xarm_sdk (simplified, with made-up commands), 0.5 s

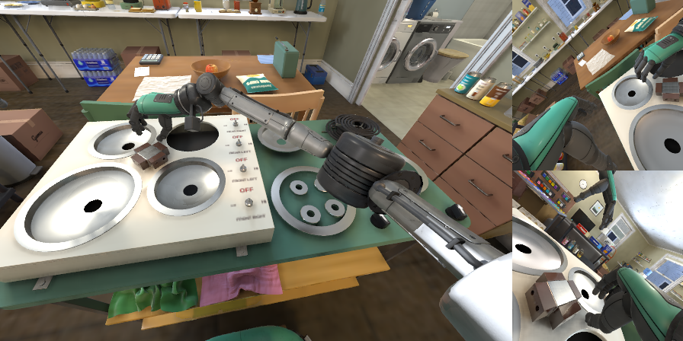R 640 185 895, 17 47 -87, 10 87 49, 32, tips 15 19 125, 21 66 126, 4 67 126, -13 67 121, -28 69 110. L 517 380 1024, 0 0 -100, -100 0 0, 96, tips 15 12 123, 21 -106 124, 4 -106 125, -13 -107 122, -28 -104 102. Base. Head -10 33. Camera 192 -15 1195, 67 -14 -73, -17 -98 4
right.set_servo_cartesian([640.3, 185.3, 895.3, 150.5, 6.0, 170.3])
right.set_gripper_position(287)
right.move_thumb(14.9, 19.1, 125.3)
right.move_index(20.8, 66.4, 125.5)
right.move_middle(3.7, 66.7, 125.6)
right.move_ring(-13.1, 66.7, 121.1)
right.move_little(-27.7, 68.9, 109.6)
left.set_servo_cartesian([516.7, 379.9, 1023.9, 179.8, 0.0, -90.0])
left.set_gripper_position(850)
left.move_thumb(15.0, 12.0, 123.1)
left.move_index(21.1, -105.7, 124.2)
left.move_middle(4.0, -106.2, 125.3)
left.move_ring(-12.5, -106.9, 121.5)
left.move_little(-28.1, -104.4, 102.2)
base.move(0.0, 0.0, 0.0)
head.move(-9.9, 33.0)

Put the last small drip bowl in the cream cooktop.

right.set_servo_cartesian([635.4, 122.3, 932.4, 150.0, 4.7, 165.6])
right.set_gripper_position(220)
right.move_thumb(15.2, 26.4, 124.6)
right.move_index(20.8, 66.7, 125.6)
right.move_middle(3.7, 66.6, 125.6)
right.move_ring(-13.1, 66.6, 121.1)
right.move_little(-27.7, 69.0, 109.6)
left.set_servo_cartesian([516.8, 379.8, 1023.9, 179.8, 0.0, -90.0])
base.move(0.1, 0.1, 0.0)
